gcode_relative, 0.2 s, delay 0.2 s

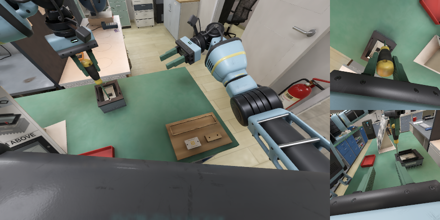R 566 27 247, -45 85 -26, 88 47 0, 50. L 502 302 241, -1 0 -100, -74 67 1, 33. Base. Head 4 55. Camera 163 5 489, 58 4 -82, 6 -100 0

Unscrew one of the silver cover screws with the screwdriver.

T2 G91 G1 X1.2 Y-1.0 Z-0.4 A-0.2 B0.5 C-25.0 S0.2
